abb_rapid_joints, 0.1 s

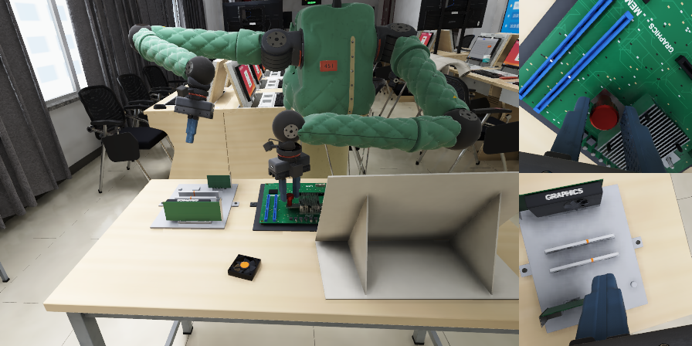R joints 44 101 -50 137 -113 75 50, 516 -551 1010, 32 -23 -92, -14 -97 19, 0. L joints 68 4 -81 94 -112 98 113, 642 -255 864, 0 0 -100, -44 90 0, 31. Torso joints 673. Base. Camera 1452 -335 1325, -90 -1 -43, 2 100 -5
T_ROB_R: MoveAbsJ [43.7,101.0,-50.3,137.3,-112.9,74.6,50.3], vmax, fine, tool0;
T_ROB_R: g_MoveTo 0.0;
T_ROB_L: MoveAbsJ [67.6,3.9,-81.2,94.2,-112.4,98.2,113.1], vmax, fine, tool0;
T_ROB_L: g_MoveTo 31.3;
Set_torso [672.5];
Set_base [0.0,0.0,0.0];

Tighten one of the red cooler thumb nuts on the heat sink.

T_ROB_R: g_MoveTo 0.1;
T_ROB_L: MoveAbsJ [67.6,3.9,-81.1,94.2,-112.5,98.2,113.9], vmax, fine, tool0;
